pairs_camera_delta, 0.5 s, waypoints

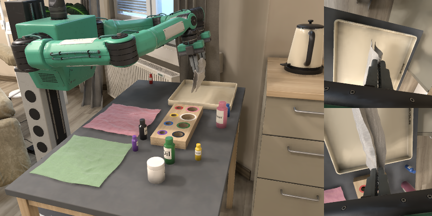R 151 -173 1316, 24 91 34, 93 -12 -35, 3. L 206 -258 1495, 23 91 34, 93 -11 -34, 3. Base. Camera 1355, -4 -91 -41

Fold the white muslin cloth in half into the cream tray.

R: position x=+72 y=+10 z=-16 rotation rx=-2.4 ry=+4.1 rz=-6.2 grip=-2 | L: position x=+76 y=+10 z=-17 rotation rx=-2.0 ry=+4.3 rz=-6.4 grip=-1 | base forward=+0 left=+0 turn_left=+0.0
